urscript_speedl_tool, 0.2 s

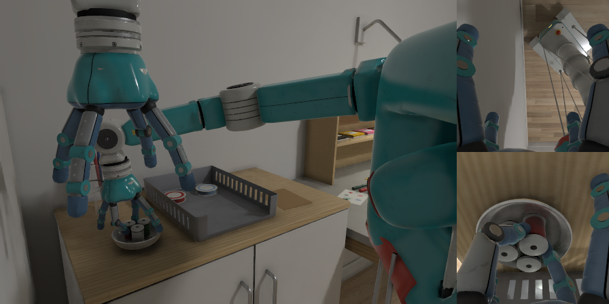R -226 329 638, 10 99 3, 25 -6 97, 12, tips 0 -12 123, 76 0 122, 0 14 123, -76 0 122. L -114 103 313, 0 100 0, 18 0 98, 126, tips 0 73 123, 73 0 123, 0 -73 123, -73 0 123. Camera 1230, 0 23 97, 100 0 0

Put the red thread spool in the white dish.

speedl(in_tool([0.000, 0.000, 0.000, 0.00, 0.00, 0.00]), a=5) # right
rq_move(227) # right
set_thumb([0.000, -0.038, 0.015]) # right
set_index([0.000, 0.000, 0.000]) # right
set_middle([0.000, 0.058, 0.025]) # right
set_ring([0.000, 0.000, 0.000]) # right
speedl(in_tool([0.000, 0.000, 0.000, 0.00, 0.00, 0.00]), a=5) # left
rq_move(0) # left
set_thumb([0.000, 0.000, 0.000]) # left
set_index([0.000, 0.000, 0.000]) # left
set_middle([0.000, 0.000, 0.000]) # left
set_ring([0.000, 0.000, 0.000]) # left
